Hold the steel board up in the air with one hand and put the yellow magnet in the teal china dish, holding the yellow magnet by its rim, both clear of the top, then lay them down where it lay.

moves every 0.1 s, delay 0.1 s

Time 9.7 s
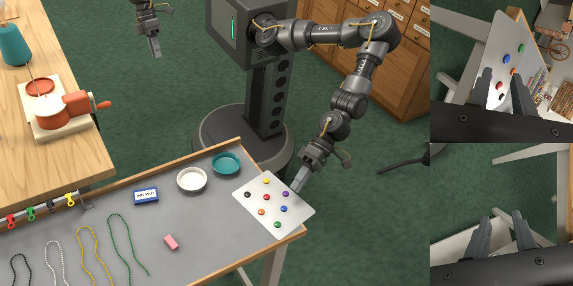C545 R450694552523586455540449424030e424634648 L559725427444551435466414461028e626655518

R509462494484500491500 L520505509486500513500
R507471495488500493500 L515511506486500513500
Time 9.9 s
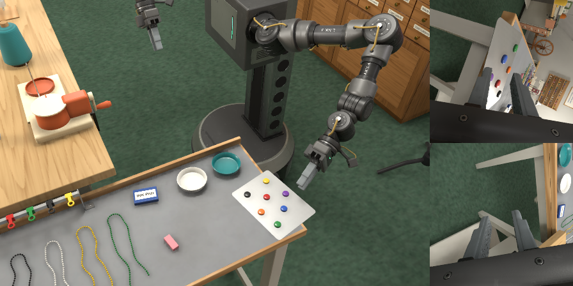C545 R452686550528578445536438430030e420636653 L563726429440539431474408470028e631662522

R505481497492499496500 L508516503486500512500
R503491498496499498500 L499517497487500511500
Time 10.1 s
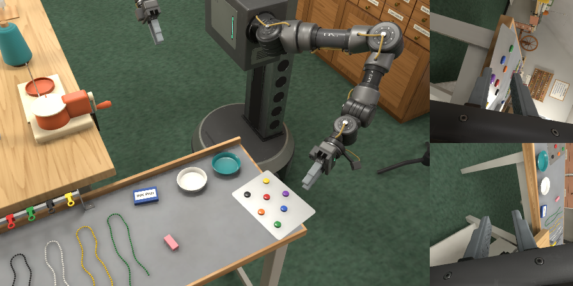C545 R453680550532573439533431435030e419637655 L566728430437527427483404480028e634672523

R501497499 L492516490488500510500
L486510484490500509500
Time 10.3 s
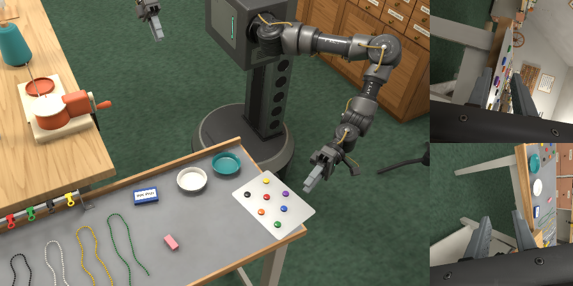C545 R454679549533571438533430437030e418637655 L565732429435515425490401489028e634682521

L482505481492500507500
L482501482495500505500
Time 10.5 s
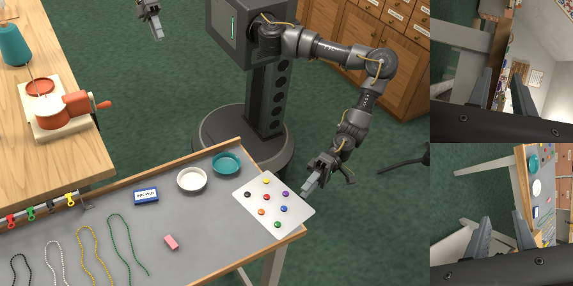C545 R454679549533571438533430437030e418637655 L562733425434506425496400496028e632690516

L485500484497500503500
L490500489
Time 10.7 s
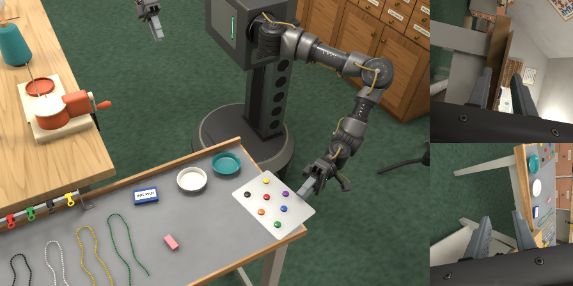C545 R454679549533571438533430437030e418637655 L559734422434501425499400499028e630693513

L495500493
L498500497
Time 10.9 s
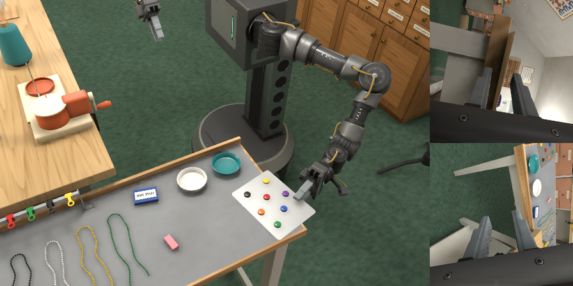C545 R454679549533571438533430437030e418637655 L557734419434500425500400500028e629694512

hold
hold
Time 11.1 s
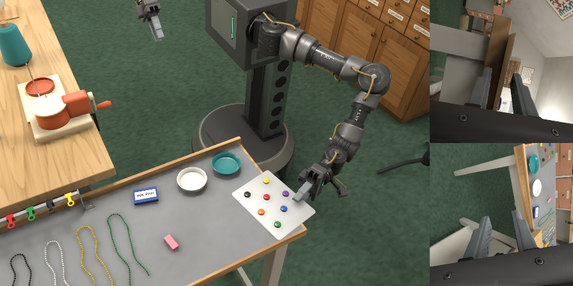C545 R454679549533571438533430437030e418637655 L557734419434500425500400500028e628694511

L500500501500500500472
hold
hold
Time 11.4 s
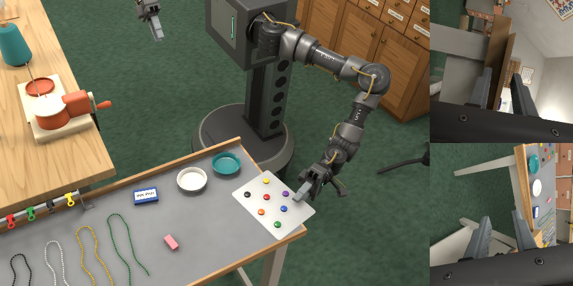C545 R454679549533571438533430437030e418637655 L557734419434500425500400500028e629694511

hold
hold
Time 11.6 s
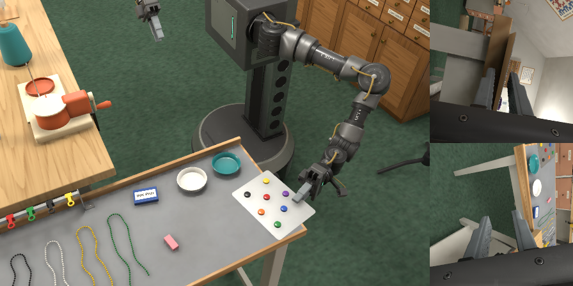C545 R454679549533571438533430437030e418637655 L557734419434500425500400500005e629694511

hold
L500500500
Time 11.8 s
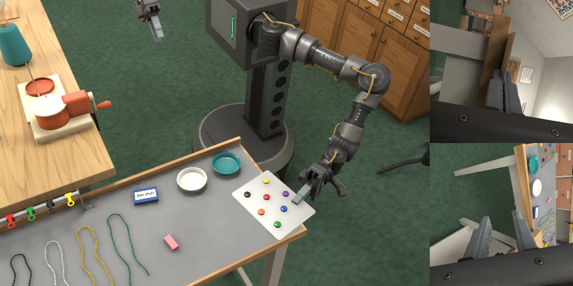C545 R454679549533571438533430437030e418637655 L557734419434500425500400500001e629694511

R501500499499500499500 L500496500
R502501498497500498500 L500491500500502500500
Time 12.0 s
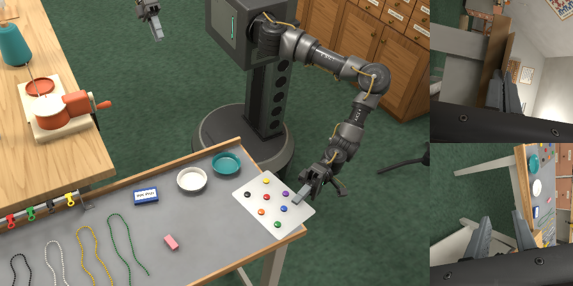C545 R454679549533571437533429437030e418637655 L557733419434500425500400500001e629693512

R502502496495500498500 L499481501500504500500
R503502495494500497500 L496474504500506500500
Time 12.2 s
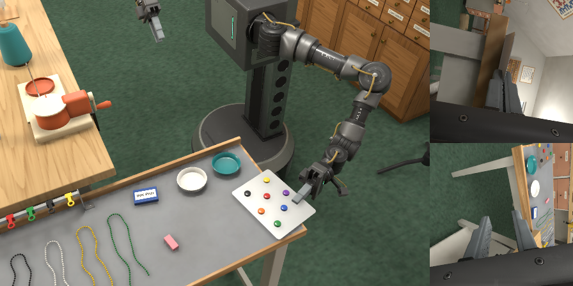C545 R454679548534568435532427440030e417639656 L557731419432501427499400500001e629691512

R505503495493500496500 L489469511500510501500
R505503495492500496500 L483467517500513501500
